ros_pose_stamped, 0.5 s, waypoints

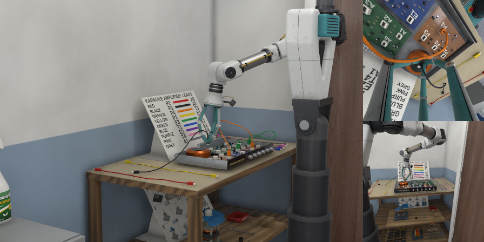R 539 -239 936, 9 14 -99, -22 97 12, 3, tips 0 -15 198, 3 2 198, -4 2 198. Base. Camera -606 1649 1345, 55 -82 -15, -83 -56 0
pose: {position: {x: 0.5390, y: -0.2394, z: 0.9358}, orientation: {x: -0.109, y: 0.990, z: 0.065, w: 0.054}}
gripper: {position: 0.0027}
thumb: {thumb_x: 0.0000, thumb_y: -0.0153, thumb_z: 0.1975}
index: {index_x: 0.0030, index_y: 0.0020, index_z: 0.1982}
middle: {middle_x: -0.0039, middle_y: 0.0019, middle_z: 0.1983}
base: {forward: 0.0000, left: 0.0000, turn_left: 0.000}

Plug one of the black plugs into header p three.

pose: {position: {x: 0.4931, y: -0.2694, z: 0.9050}, orientation: {x: -0.009, y: 0.997, z: 0.071, w: 0.031}}
gripper: {position: 0.0283}
thumb: {thumb_x: 0.0000, thumb_y: 0.0051, thumb_z: 0.1905}
index: {index_x: -0.0244, index_y: -0.0141, index_z: 0.1829}
middle: {middle_x: 0.0241, middle_y: -0.0142, middle_z: 0.1830}
